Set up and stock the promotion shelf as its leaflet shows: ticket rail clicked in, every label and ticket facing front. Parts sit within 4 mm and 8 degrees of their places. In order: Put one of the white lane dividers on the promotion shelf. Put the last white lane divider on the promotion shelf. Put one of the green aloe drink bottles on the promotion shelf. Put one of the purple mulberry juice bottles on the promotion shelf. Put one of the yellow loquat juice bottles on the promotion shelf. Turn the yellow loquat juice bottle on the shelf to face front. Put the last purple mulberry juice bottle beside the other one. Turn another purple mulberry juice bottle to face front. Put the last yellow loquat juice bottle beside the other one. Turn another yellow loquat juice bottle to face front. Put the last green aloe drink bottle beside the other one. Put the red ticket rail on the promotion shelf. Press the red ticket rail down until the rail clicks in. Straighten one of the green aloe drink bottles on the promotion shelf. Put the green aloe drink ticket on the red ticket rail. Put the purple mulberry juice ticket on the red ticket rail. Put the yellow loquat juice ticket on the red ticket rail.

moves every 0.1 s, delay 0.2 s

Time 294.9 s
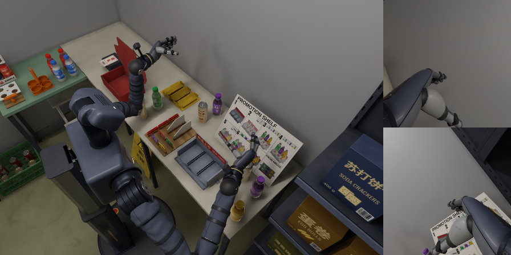C552 R551736414485506599594471517096t515488623i521606624m504606625r487607622l472604602e501763295 L479695524599495513513501401096t515512623i521394624m504394625r487393622l472396602e418777497

hold
Rm500498500
Ri498500500m500481499r500489501l500498501
Ri496500500m500456485r500458494l502476507
Ri495500500m502444462r502436467l506446496
Rm502458456r503449447l507439468
Ri498500500m502482468r502476456l504462454
Rl502488463
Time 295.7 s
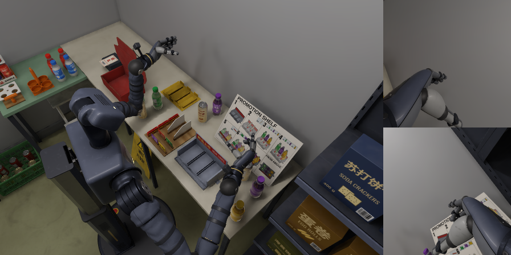C552 R551736414484506599594471517076t515488623i517605624m505553600r488551603l476564606e501763295 L479695524599495513513501401096t515512623i521394624m504394625r487393622l472396602e418777497

Rm500499494l500500483
Rm500500496r500501495l501500494
R500497500r500500498 L500497500
R500490500r500500498e500491500 L500490500e501490500
R500482500r500500499e500482500 L500482500e500482500
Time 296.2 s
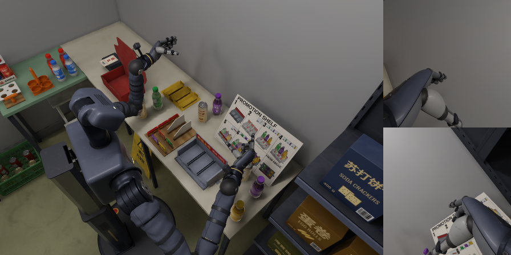C552 R551736414484506599594471517072t515488623i516605624m506544575r490540568l479539560e501763295 L479695524599495513513501401096t515512623i521394624m504394625r487393622l472396602e418777497

R499477500e500478500 L499477500e500478500
R499478500e500478500 L499478500e500478500
R500482500r500500499e499480500 L500482500e497482498
R500490500e499487499 L500491500e497490498
R500497500e500496499
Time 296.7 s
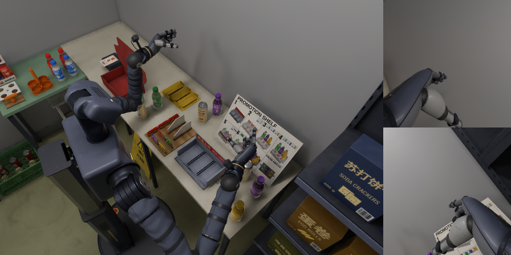C552 R551725414484506599594471517072t515488623i516605624m506544575r490540567l479539559e501754295 L479684525599495513513501401096t515512623i521394624m504394625r487393622l472396602e418767497

hold
hold
hold
hold
B500500497
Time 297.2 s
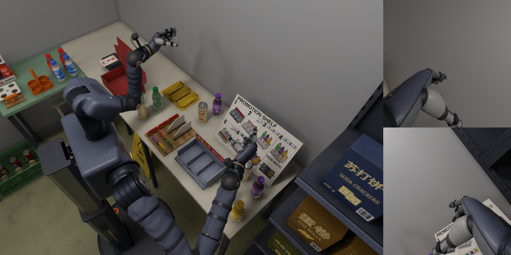C552 R551724414484506599594471517072t515488623i516605624m506544575r490540566l479539559e501751295 L479683525599495513513501401096t515512623i521394624m504394625r487393622l472396602e418765497

B500500489
B500500477
R501500498 L501499498 B500500465
L502499498 B500500455
B500500447
B500500440
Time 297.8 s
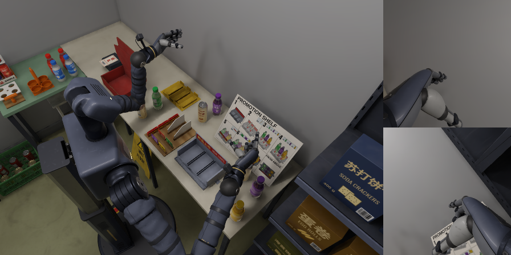C552 R553724405491506599595471511072t515488623i516605624m506544575r490540566l479539559e495751289 L488683520600495506506501400096t515512623i521394624m504394625r487393622l472396602e425765496

R499500499 L500500499 B500500433
B500500427
B500500424
B500500423
B500500423
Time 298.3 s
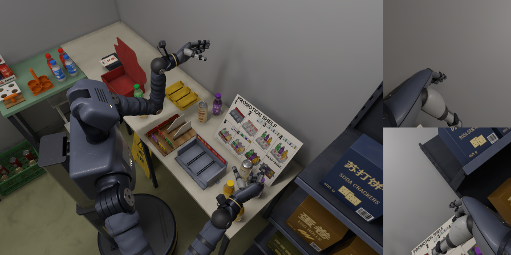C552 R554724369515507599595471488072t515488623i516605624m506544575r490540566l479539559e470751270 L518683496598495483483501402096t515512623i521394624m504394625r487393622l472396602e451765487

B500500424
B500500427
B500500432
B500500439
B500500447
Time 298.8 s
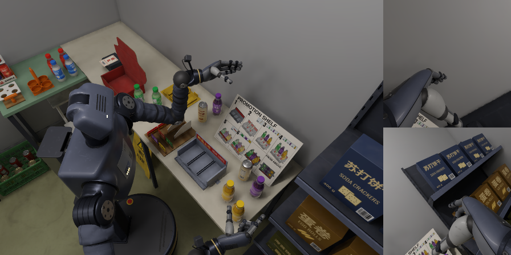C552 R543724326542506590587471461072t515488623i516605624m506544575r490540566l479539559e434751255 L545683458589495455455501411096t515512623i521394624m504394625r487393622l472396602e479765469

B500500455
B500500465
R501500501 L500500502 B500500476
R501500502 B500500488
L500500503 B497500497
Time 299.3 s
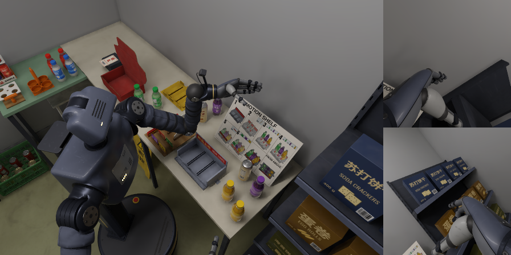C552 R529724300559506581578471445072t515488623i516605624m506544575r490540566l479539559e409751252 L557683429579495439439501421096t515512623i521394624m504394625r487393622l472396602e494765453

B488500501
B476500501
B464500500
B454500500
B445500500
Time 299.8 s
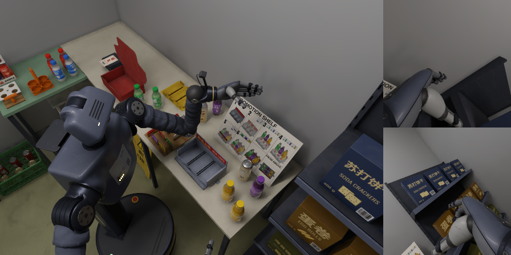C552 R524725299560507579577471443072t515488623i516605624m506544575r490540566l479539559e402751254 L555683428578495437437500422096t515512623i521394624m504394625r487393622l472396602e491765453

R499499501 B440500499
B438500499
L499500500 B438500499
B441500500
B446500500
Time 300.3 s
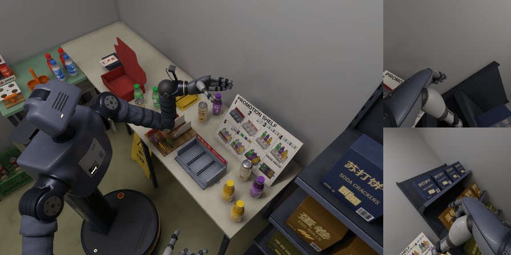C552 R494724307561506579577471443072t515488623i516605624m506544575r490540566l479539559e373751262 L524683436577495437437501422096t515512623i521394624m504394625r487393622l472396602e462765461

B454500500
B465500499
B477500500
B489500500
B498500503
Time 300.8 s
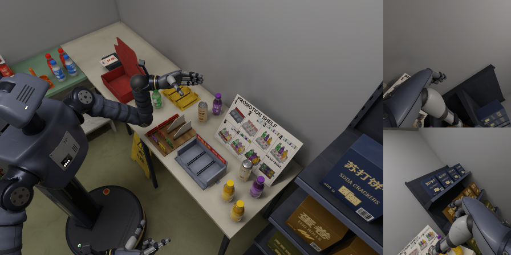C552 R466723315561506579577471443072t515488623i516605624m506544575r490540566l479539559e346751269 L497682443577495437437501423096t515512623i521394624m504394625r487393622l472396602e436765468

B501500510
B501500520
B500500528
L497499503 B500500536
R500499502 B500500544
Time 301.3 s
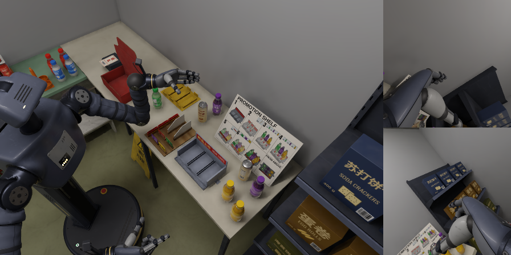C552 R468724318559506581579471445072t515488623i516605624m506544575r490540566l479539559e348751270 L494683448579495439439501421096t515512623i521394624m504394625r487393622l472396602e431765472

L501500501 B500500551
B500500557
B500500563
L498500501 B500500568
R499499501 B500500572
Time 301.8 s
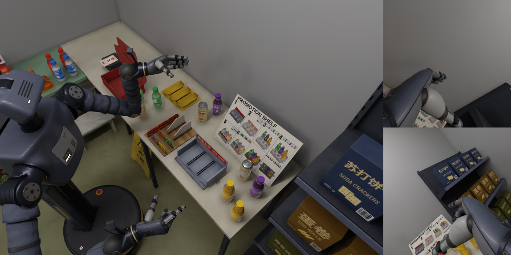C552 R480724342544506590587471460072t515488623i516605624m506544575r490540566l479539559e371752273 L483683474589495454454501411096t515512623i521394624m504394625r487393622l472396602e418765486

L499500501 B500500576
R500500501 B500500579
B500500580
B500500581
B500500581
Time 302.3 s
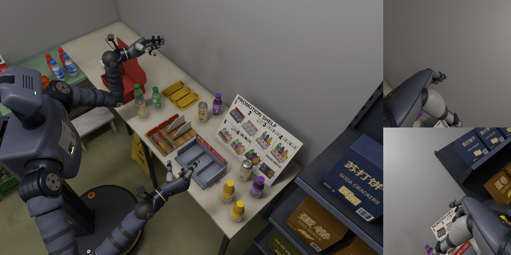C552 R491724383517506598595471486072t515488623i516605624m506544575r490540566l479539559e405752287 L457683511598495480480501402096t515512623i521394624m504394625r487393622l472396602e391765504

B500500581
B500500579
B500500576
B500500571
B500500567
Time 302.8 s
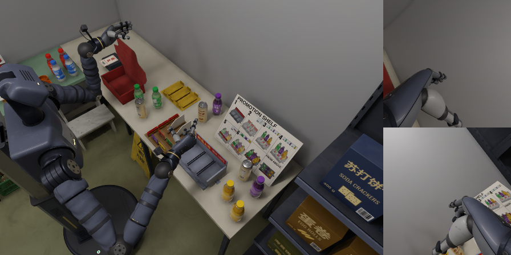C552 R489724430486506599594471515072t515488623i516605624m506544575r490540566l479539559e437752312 L418683541599495511511501401096t515512623i521394624m504394625r487393622l472396602e357765514

B500500562
R500500499 B500500556
B500500549
L501499499 B500500542
B500500535
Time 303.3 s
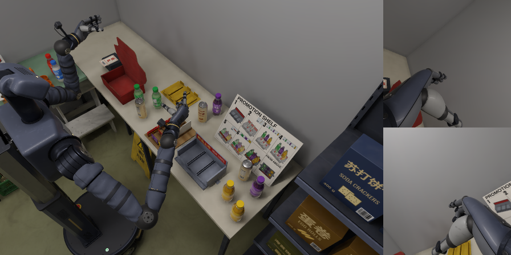C552 R477724466462506592588471538072t515488623i516605624m506544575r490540566l479539559e456752338 L381683556593495535535501406096t515512623i521394624m504394625r487393622l472396602e328765515

R501500498 L501500500 B500500527
L501500500 B500500518
R501500498 L502500499 B500500509
hold
hold
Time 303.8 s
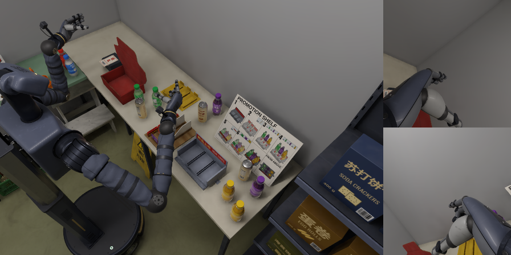C552 R468724482451506587582471549072t515488623i516605624m506544575r490540566l479539559e463752352 L362683560588495546547501412096t515512623i521394624m504394625r487393622l472396602e314765512

hold
hold
hold
R498497500502499505500t500508501i500492501
R497494500504497509500t500512501i500489501
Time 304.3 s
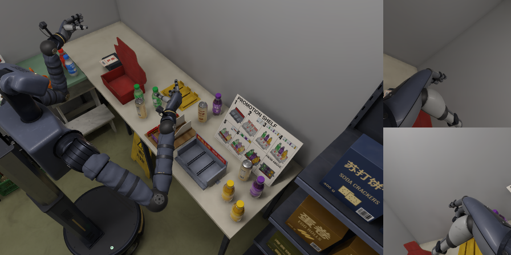C552 R468724482451506587582471549072t515488623i516605624m506544575r490540566l479539559e463751352 L361683559588495547547501412096t515512623i521394624m504394625r487393622l472396602e314765512

R497493501505496511500t500512501i500488501
R497493501505497510500t500512500i500487500
R498496500503498506500t500513500i500486500
Rt500513500i500487500
Rt500512500i500487500
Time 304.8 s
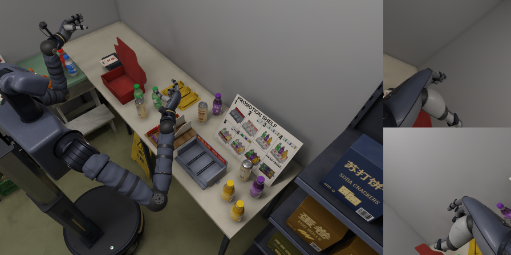C552 R467721482447493584584480551051t515501624i516591625m506544575r490540566l479539559e463753354 L361683559588495547547501412096t515512623i521394624m504394625r487393622l472396602e314765512

R500499500t500511500i500488500
Rt500509500i500488500
Rt500509500i500490500
Rt500509500i499496500
Rt500500499
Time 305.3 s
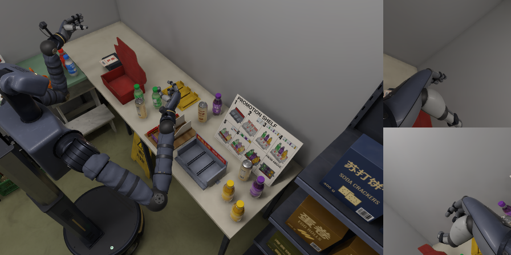C552 R467720482446492584583481552022t515520624i516570625m506544575r490540566l479539559e463753353 L361683559588495547547501412096t515512623i521394624m504394625r487393622l472396602e314765512

R500500500501500501500t501512497i502486496m500500498r500501498l500500499
R499499500501500502500t500502500i500499500m500500499r500501500l500500501
R499497500502499505500t501515497i502487496m500500498r500500498l500500499
R498495499504497509500t499497502i498506502m500500501r500500501l500500501
R497493499506496512500t500505499i500495499m500499500r500500499l500500499
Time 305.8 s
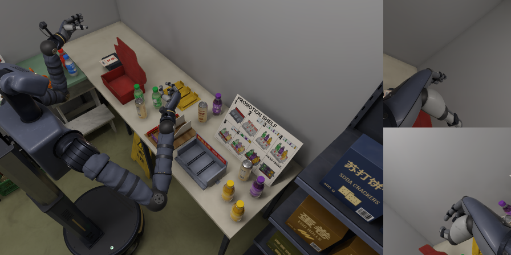C552 R466720482446490584584482551005t516531623i517558624m506544573r490540565l479539559e462754354 L361683559588495547547501412096t515512623i521394624m504394625r487393622l472396602e314765512

R497491499507495516500t499494502i498508502m500500501r500500501l500500501
R497489499509494520500i499505501
R498487497510492523500
R500485496512490526500e497506505
R502484495514489529500e495510508
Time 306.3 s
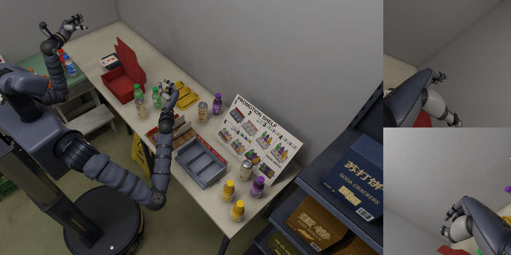C552 R465715481446466577582497557006t515531624i515562625m506544574r490540566l478539560e460757356 L361683559588495547547501412096t515512623i521394624m504394625r487393622l472396602e314765512

R503486494515488532500e493513509
R507487492516486535500e493513509
R510487490518484537500e492514510
R513490489520482538500e491514511
R516493488521481540500
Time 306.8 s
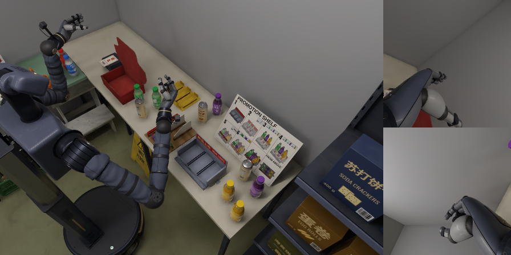C552 R467705477465422551561522576009t515529625i515564625m506544574r490540566l478539560e458763360 L361683559588495547547501412096t515512623i521394624m504394625r487393622l472396602e314765512

R518498488523479541500
R520503488525478542500
R521508489527477542500
R522514489530477542500
R521519491532477542500e483517515
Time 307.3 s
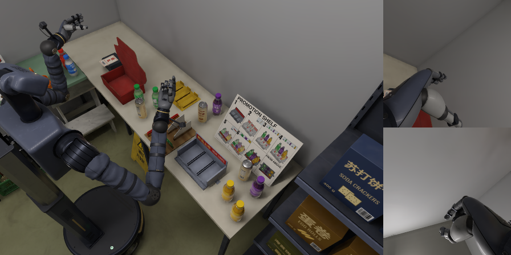C552 R479702469525404510510513599009t515529625i515564625m506544574r490540566l478539560e452770366 L361683559588495547547501412096t515512623i521394624m504394625r487393622l472396602e314765512

R520524493533478541500e484515515
R518529495535479540500e484514515
R515533496537480539500e483513515
R511535499539482537500e483512515
R507537501540485535500e484511516
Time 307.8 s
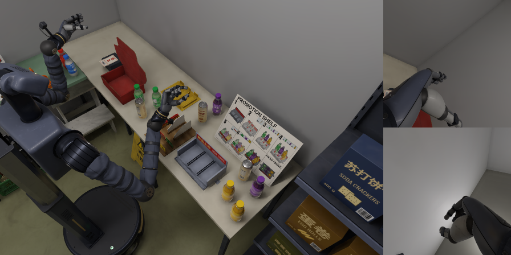C552 R493715464588453489482448583009t515529625i515564625m506544574r490540566l478539560e444778374 L361683559588495547547501412096t515512623i521394624m504394625r487393622l472396602e314765512

R504538503540488534500e484510516
R501537504539490533500e484508516
R497536506539493530500e486507516
R494535507538496528500e487506516
R492534507536499527500e488505516
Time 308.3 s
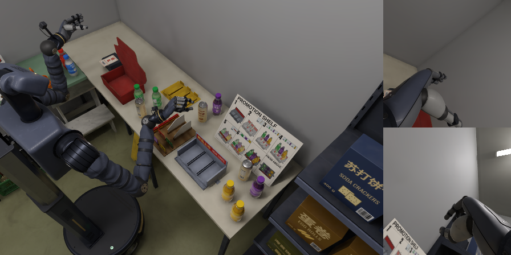C552 R497738465597522508520404522009t515529625i515564625m506544574r490540566l478539560e435784382 L361683559588495547547501412096t515512623i521394624m504394625r487393622l472396602e314765512

R490532508534501526500e489503516
R488529508531503524500e490502516
R487527507528505521500e492502515
R487524507526507519500e493501514
R486522506523508518500e493500514
